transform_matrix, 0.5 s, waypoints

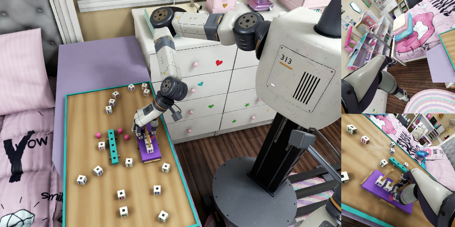R 454 -313 797, 2 -2 -100, 92 -40 3, 18, tips 15 30 125, 21 63 125, 4 63 125, -13 58 122, -28 60 109. L 575 244 1093, 0 0 -100, -100 0 0, 96, tips 15 12 123, 21 -106 124, 4 -106 125, -13 -107 122, -28 -104 102. Base. Camera 779 212 1546, -45 -53 -72, -77 64 1
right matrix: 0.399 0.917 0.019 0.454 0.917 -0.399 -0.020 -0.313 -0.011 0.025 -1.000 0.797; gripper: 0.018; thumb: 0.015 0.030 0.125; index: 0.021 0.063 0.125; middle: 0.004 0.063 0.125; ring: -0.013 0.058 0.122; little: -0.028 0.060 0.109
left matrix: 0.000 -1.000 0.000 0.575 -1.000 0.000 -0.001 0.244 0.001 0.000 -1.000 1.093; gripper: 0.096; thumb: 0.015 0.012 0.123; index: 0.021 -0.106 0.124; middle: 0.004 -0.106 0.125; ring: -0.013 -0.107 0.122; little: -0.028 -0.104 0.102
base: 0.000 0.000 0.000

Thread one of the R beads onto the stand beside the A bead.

right matrix: 0.340 0.940 0.020 0.454 0.940 -0.340 -0.019 -0.313 -0.011 0.025 -1.000 0.819; gripper: 0.040; thumb: 0.015 0.018 0.124; index: 0.021 0.076 0.125; middle: 0.004 0.074 0.125; ring: -0.013 0.073 0.122; little: -0.028 0.077 0.109
